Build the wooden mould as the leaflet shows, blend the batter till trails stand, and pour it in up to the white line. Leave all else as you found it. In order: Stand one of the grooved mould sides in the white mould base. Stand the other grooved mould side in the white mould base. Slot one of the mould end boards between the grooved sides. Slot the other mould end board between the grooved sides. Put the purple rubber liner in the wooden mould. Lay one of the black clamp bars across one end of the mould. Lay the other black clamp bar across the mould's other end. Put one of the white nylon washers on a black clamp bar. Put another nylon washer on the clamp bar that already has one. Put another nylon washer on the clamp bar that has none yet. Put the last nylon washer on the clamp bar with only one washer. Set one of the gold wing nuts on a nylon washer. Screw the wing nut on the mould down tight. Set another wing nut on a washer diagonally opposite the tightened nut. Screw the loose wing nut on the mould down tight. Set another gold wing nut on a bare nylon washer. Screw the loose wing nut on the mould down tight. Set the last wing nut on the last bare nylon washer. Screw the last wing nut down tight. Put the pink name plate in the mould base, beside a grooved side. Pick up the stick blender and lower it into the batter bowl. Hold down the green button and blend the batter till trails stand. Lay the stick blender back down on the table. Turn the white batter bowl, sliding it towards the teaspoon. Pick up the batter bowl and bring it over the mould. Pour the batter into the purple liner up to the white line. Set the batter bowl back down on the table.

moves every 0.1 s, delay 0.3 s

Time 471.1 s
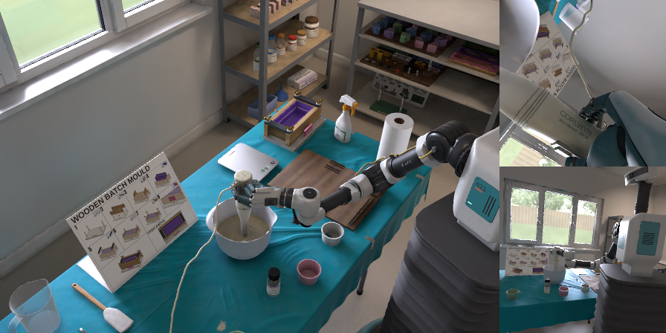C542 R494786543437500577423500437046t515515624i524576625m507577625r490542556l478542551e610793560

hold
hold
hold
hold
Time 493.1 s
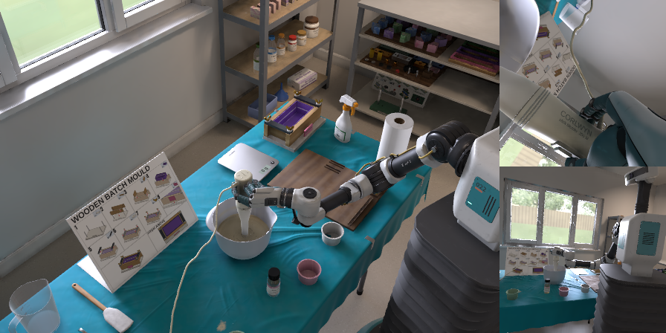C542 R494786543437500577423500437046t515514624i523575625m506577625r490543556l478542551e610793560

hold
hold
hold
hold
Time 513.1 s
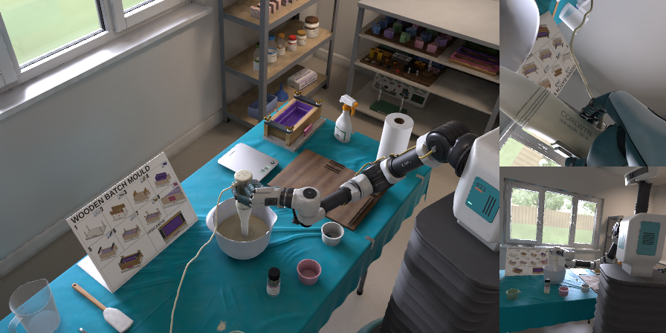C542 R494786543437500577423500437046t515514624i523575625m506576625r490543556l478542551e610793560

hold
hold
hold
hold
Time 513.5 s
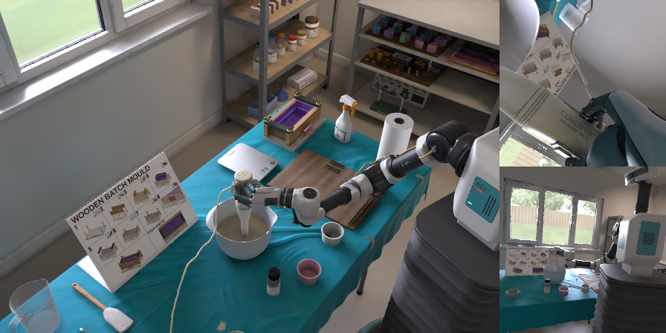C542 R494786543437500577423500437046t515514624i523575625m506576625r490543556l478542551e610793560

hold
hold
hold
hold
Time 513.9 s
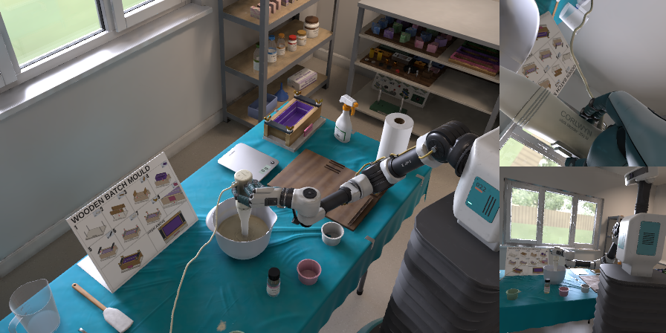C542 R494786543437500577423499437046t515514624i523575625m506576625r490543556l478542551e610793560

hold
hold
hold
hold
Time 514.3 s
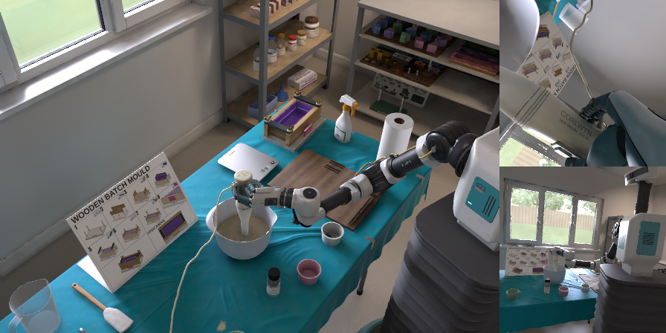C542 R494786543437500577423499437046t515514624i523575625m506576625r490543556l478542551e610793560

hold
hold
hold
hold
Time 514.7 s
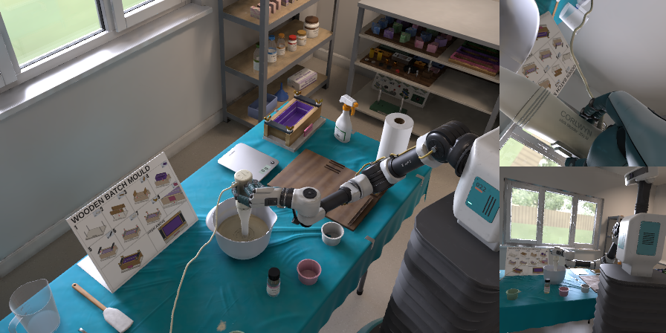C542 R494786543437500577423499437046t515514624i523575625m506576625r490543556l478542551e610793560

hold
hold
hold
hold
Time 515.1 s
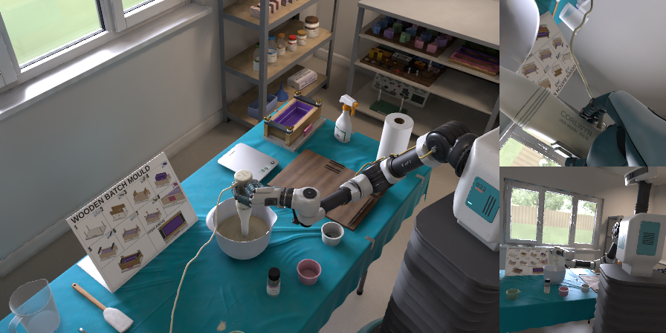C542 R494786543437500577423500437046t515514624i523575625m506576625r490543556l478542551e610793560

hold
hold
hold
hold
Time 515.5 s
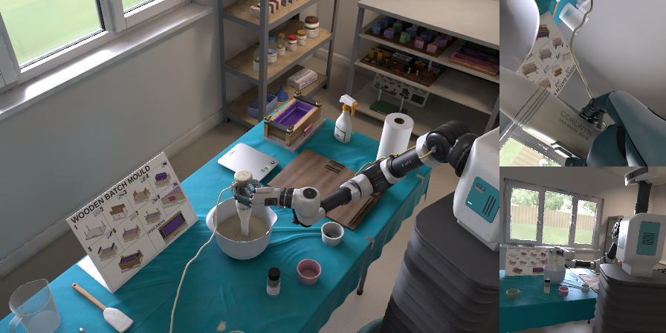C542 R494786543437500577423500437046t515514624i523575625m506576625r490543556l478542551e610793560

hold
hold
hold
hold
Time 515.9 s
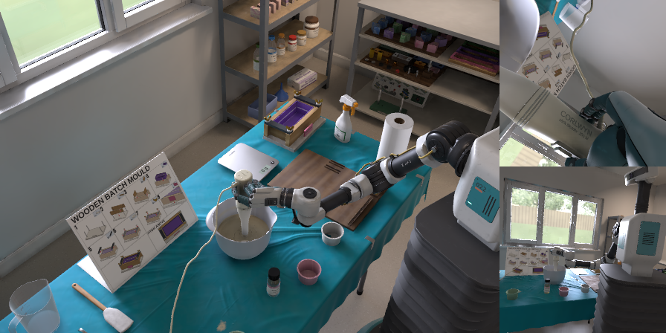C542 R494786543437500577423500437046t515514624i523575625m506576625r490543556l478542551e610793560

hold
hold
hold
hold
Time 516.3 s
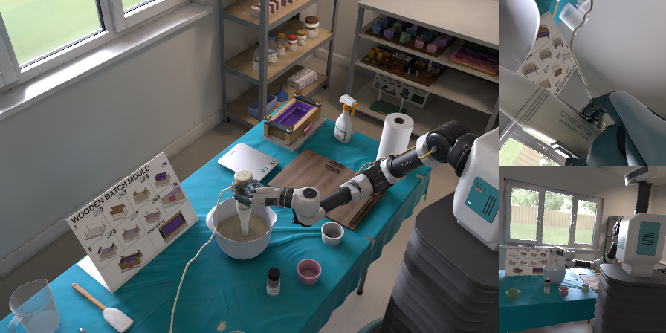C542 R494786543437500577423500437046t515514624i523575625m506576625r490543556l478542551e610793560

hold
hold
hold
hold
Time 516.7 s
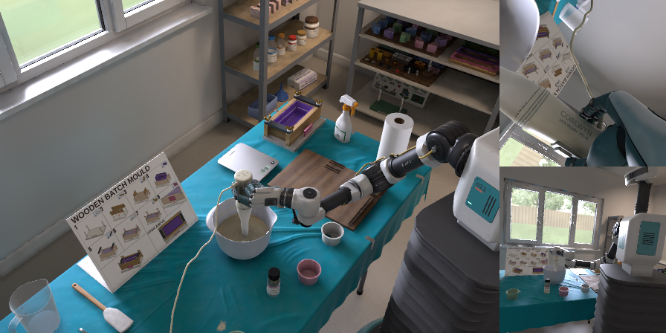C542 R494786543437500577423500437046t515514624i523575625m506576625r490543556l478542551e610793560

hold
hold
hold
hold
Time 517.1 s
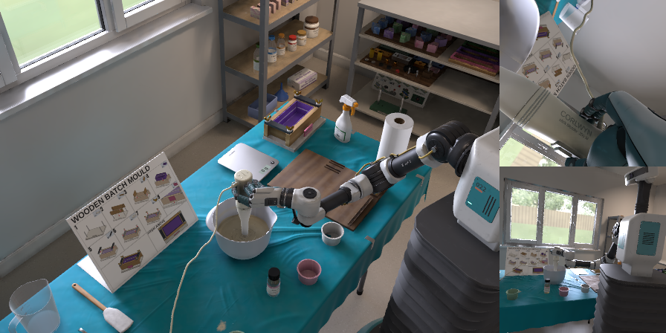C542 R494786543437500577423500437046t515514624i523575625m506576625r490543556l478542551e610793560

hold
hold
hold
hold
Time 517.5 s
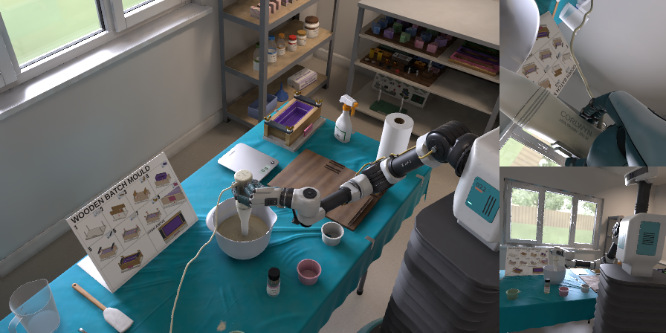C542 R494786543437500577423500437046t515514624i523575625m506576625r490543556l478542551e610793560

hold
Rt500524496
hold
hold
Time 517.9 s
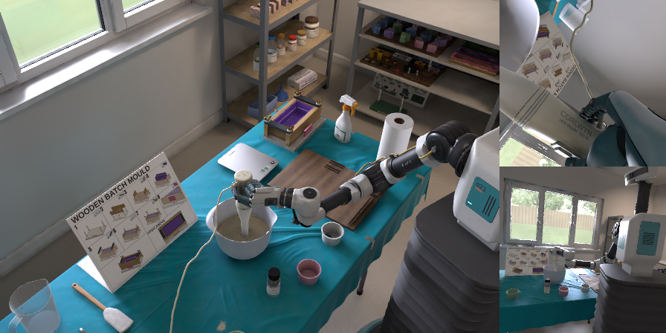C542 R494786543437500577423500437046t515514624i523575625m506576625r490543556l478542551e610793560

hold
hold
hold
hold
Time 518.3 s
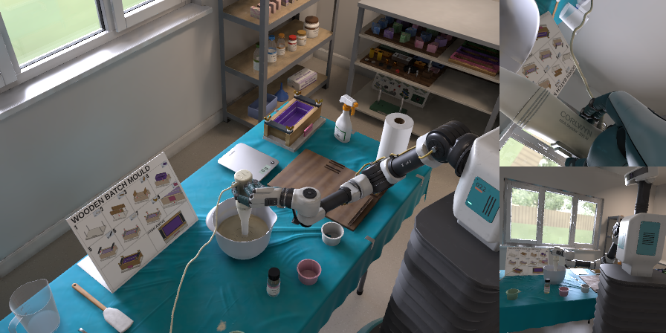C542 R494786543437500577423499437046t515514624i523575625m506576625r490543556l478542551e610793560

hold
hold
hold
hold
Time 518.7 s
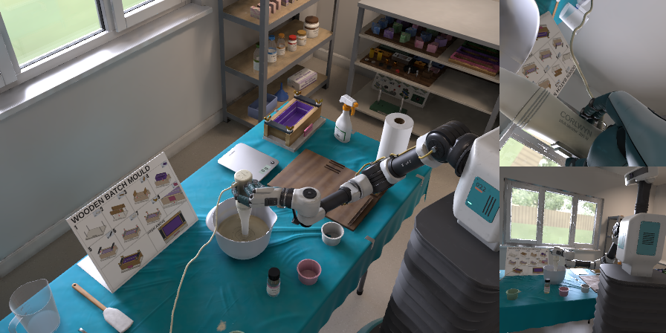C542 R494786543437500577423499437046t515514624i523575625m506576625r490543556l478542551e610793560

hold
hold
hold
hold
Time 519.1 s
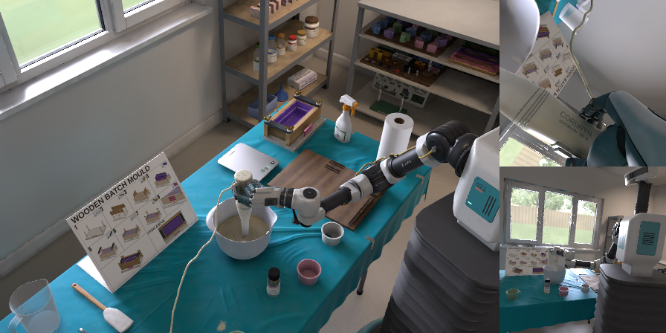C542 R494786543437500577423499437046t515514624i523575625m506576625r490543556l478542551e610793560

hold
hold
hold
hold
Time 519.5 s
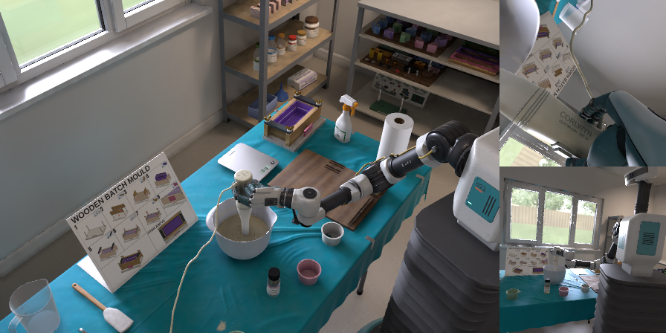C542 R494786543437500577423499437046t514514624i523575625m506576625r490543556l478542551e610793560

hold
Rt502525495
hold
hold
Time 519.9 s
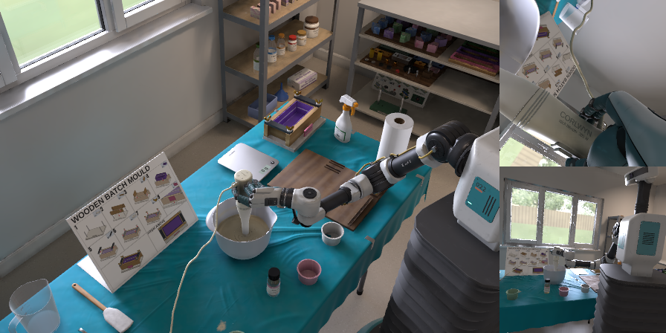C542 R494786543437500577423500437046t514514624i523575625m506576625r490543556l478542551e610793560

hold
hold
hold
hold
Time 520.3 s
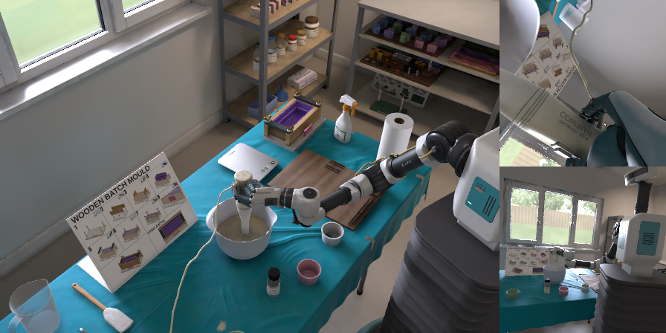C542 R494786543437500577423500437046t515514624i523575625m506576625r490543556l478542551e610793560

hold
hold
hold
hold
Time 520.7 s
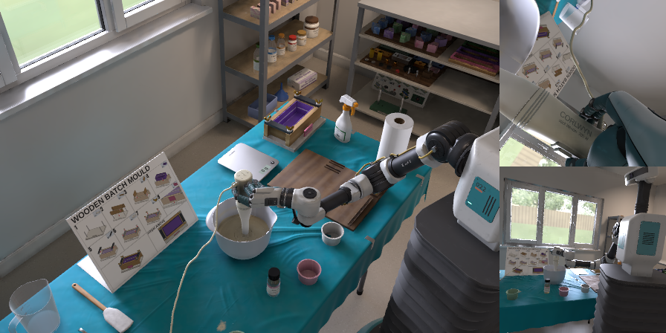C542 R494786543437500577423500437046t515514624i523575625m506576625r490543556l478542551e610793560

hold
hold
hold
hold
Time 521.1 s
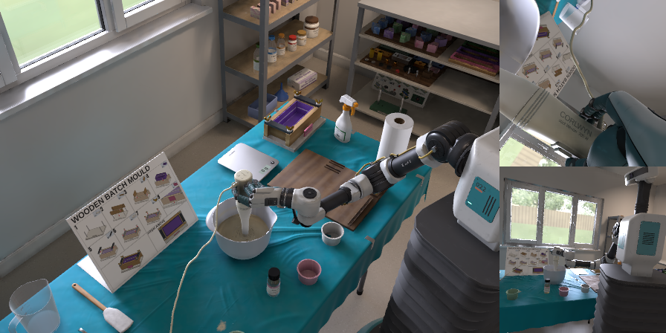C542 R494786543437500577423500437046t515514624i523575625m506576625r490543556l478542551e610793560

hold
hold
hold
hold
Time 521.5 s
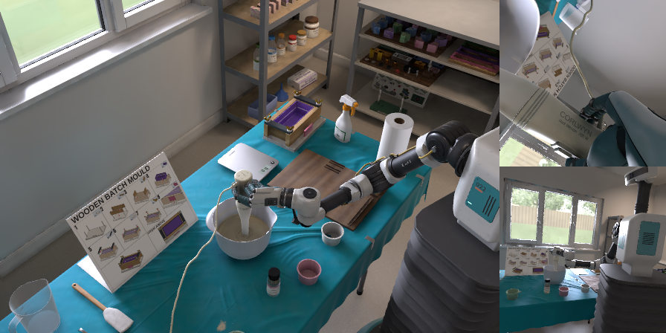C542 R494786543437500577423500437046t515514624i523575625m506576625r490543556l478542551e610793560

hold
hold
hold
hold
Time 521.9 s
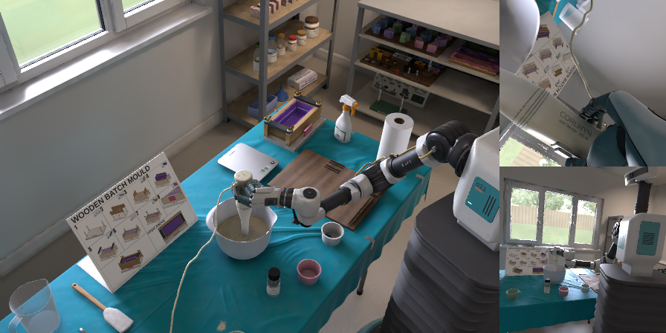C542 R494786543437500577423500437046t515514624i523575625m506576625r490543556l478542551e610793560

hold
hold
hold
hold
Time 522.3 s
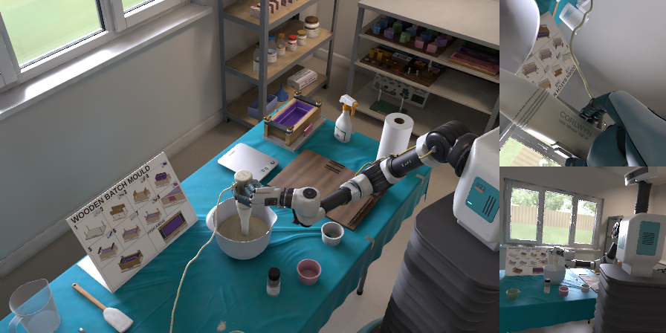C542 R494786543437500577423500437046t515514624i523575625m506576625r490543556l478542551e610793560

hold
hold
hold
hold
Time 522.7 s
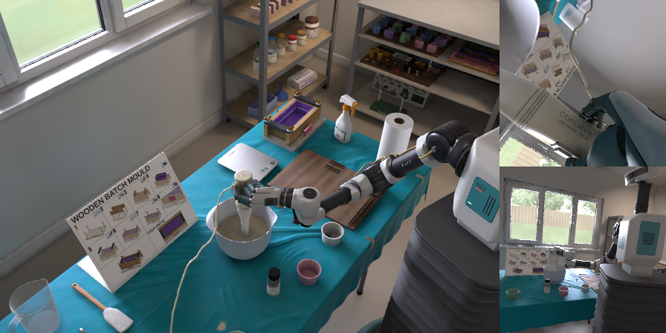C542 R494786543437500577423500437046t515514624i523575625m506576625r490543556l478542551e610793560

hold
hold
hold
hold
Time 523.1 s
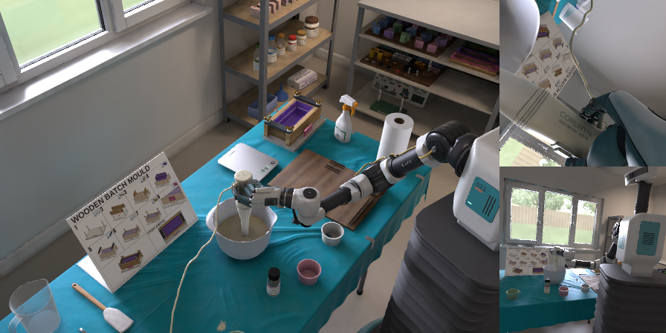C542 R494786543437500577423500437046t515514624i523575625m506576625r490543556l478542551e610793560

hold
hold
hold
hold
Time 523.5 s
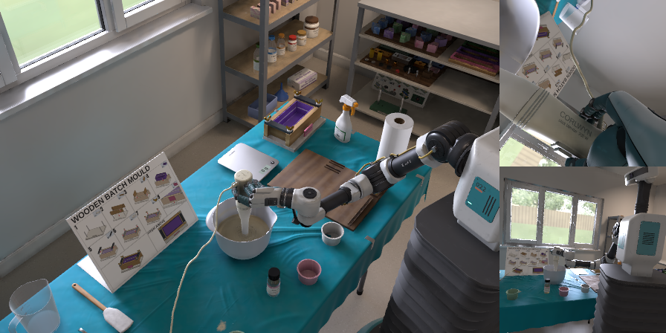C542 R494786543437500577423500437046t515514624i523575625m506576625r490543556l478542551e610793560

hold
hold
hold
Rt503524495
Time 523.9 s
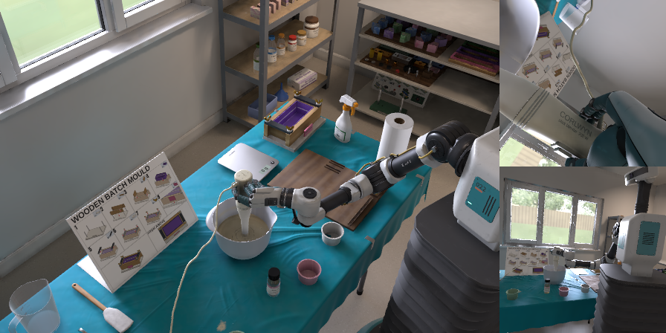C542 R494786543437500577423500437046t515514624i523575625m506576625r490543556l478542551e610793560

hold
hold
hold
hold
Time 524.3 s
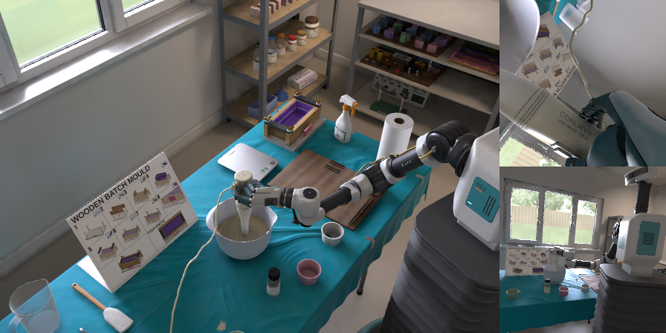C542 R494786543437500577423500437046t515514624i523575625m506576625r490543556l478542551e610793560

hold
hold
hold
hold
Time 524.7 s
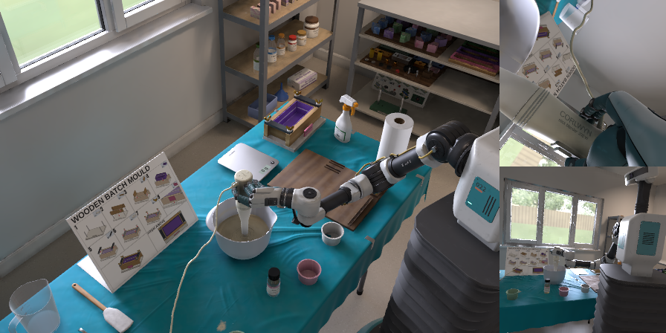C542 R494786543437500577423500437046t515514624i523575625m506576625r490543556l478542551e610793560

hold
hold
hold
hold
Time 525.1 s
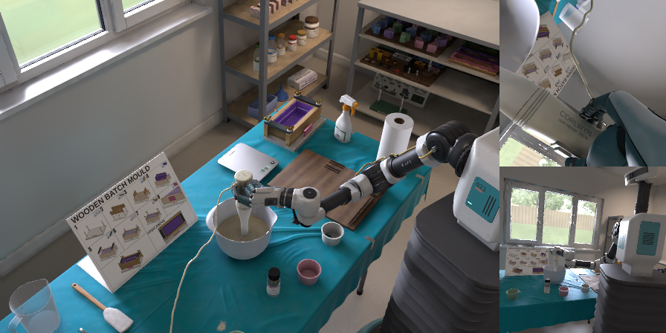C542 R494786543437500577423500437046t515514624i523575625m506576625r490543556l478542551e610793560

hold
hold
hold
hold
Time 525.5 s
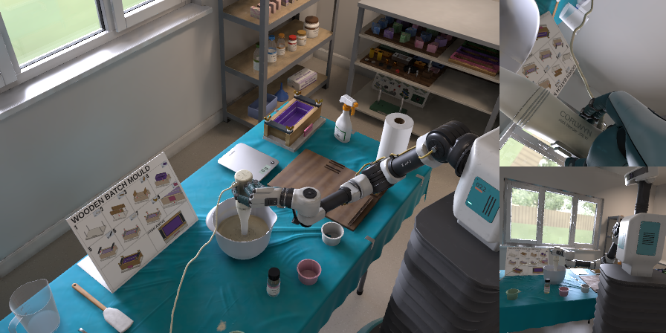C542 R494786543437500577423500437046t516514624i523575625m506576625r490543556l478542551e610793560

hold
Rt501524495
hold
hold
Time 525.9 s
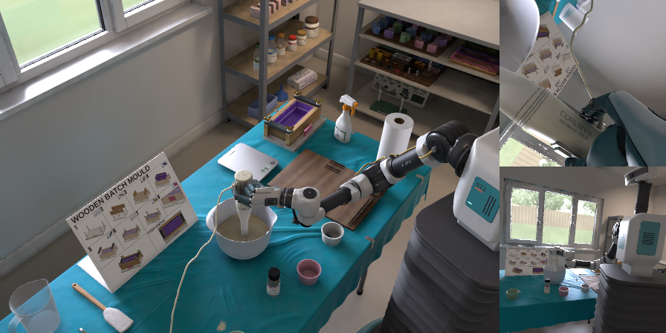C542 R494786543437500577423500437046t516514624i523575625m506576625r490543556l478542551e610793560

hold
hold
hold
hold
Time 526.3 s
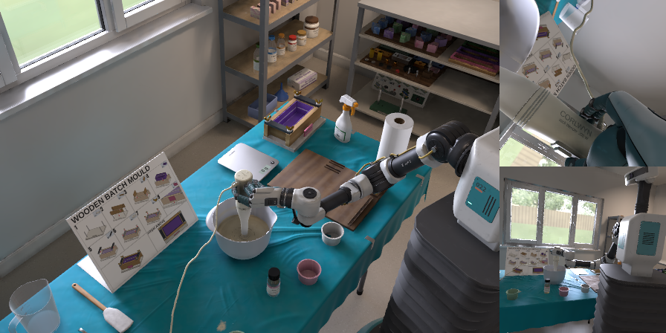C542 R494786543437500577423499437046t515514624i523575625m506576625r490543556l478542551e610793560

hold
hold
hold
hold
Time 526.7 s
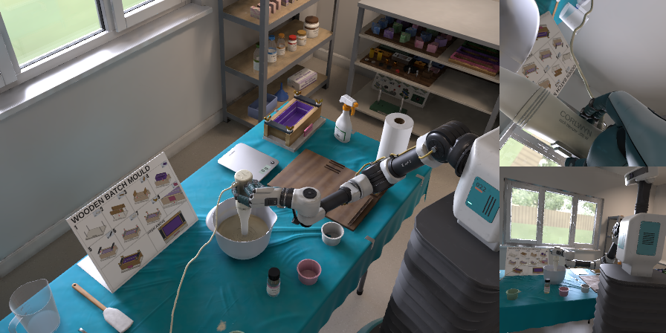C542 R494786543437500577423499437046t515514624i523575625m506576625r490543556l478542551e610793560

hold
hold
hold
hold
